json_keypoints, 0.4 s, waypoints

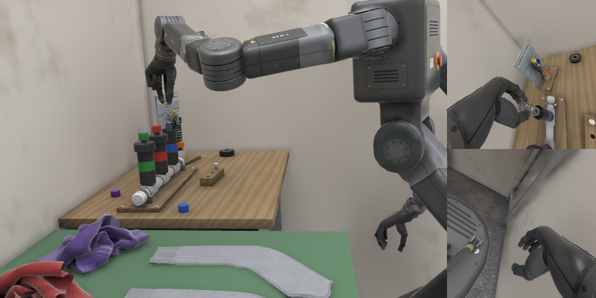R 59 -280 477, 0 0 -100, 100 0 0, 40, tips 15 20 124, 21 74 126, 4 75 125, -12 75 122, -28 77 109. L 600 197 1042, 2 1 -100, -83 56 -1, 17, tips 15 -30 124, 24 -61 126, 6 -64 125, -10 -42 56, -22 -42 51. Base. Camera -281 1353 1180, 51 -84 -20, -86 -51 -6
{"right": {"points": [58.9, -280.5, 597.0, 29.5, -280.4, 476.9, 89.1, -280.4, 477.1], "thumb": [15.0, 19.8, 124.4], "index": [21.0, 74.4, 125.6], "middle": [4.1, 74.5, 125.3], "ring": [-12.4, 74.9, 121.8], "little": [-27.7, 76.9, 109.2]}, "left": {"points": [597.1, 195.9, 1162.3, 584.1, 207.5, 1042.1, 615.1, 186.4, 1042.6], "thumb": [15.4, -29.7, 124.1], "index": [24.0, -60.5, 125.6], "middle": [5.7, -63.9, 125.2], "ring": [-9.9, -42.0, 56.3], "little": [-21.7, -41.5, 51.4]}, "base": [0.0, 0.0, 0.000]}

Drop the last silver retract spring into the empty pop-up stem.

{"right": {"points": [59.1, -280.7, 596.9, 29.6, -280.4, 476.9, 89.3, -280.4, 477.0], "thumb": [15.1, 19.5, 124.4], "index": [21.0, 74.5, 125.6], "ring": [-12.5, 74.7, 121.7], "little": [-27.6, 76.8, 109.2]}, "left": {"points": [597.2, 195.1, 1122.6, 590.3, 202.9, 1002.5, 609.4, 190.0, 1002.7], "thumb": [16.2, -42.2, 120.5], "index": [22.6, -54.5, 123.7], "middle": [5.6, -57.2, 122.9], "ring": [-10.0, -42.6, 55.7], "little": [-21.7, -41.5, 50.4]}, "base": [0.1, -0.1, 0.000]}
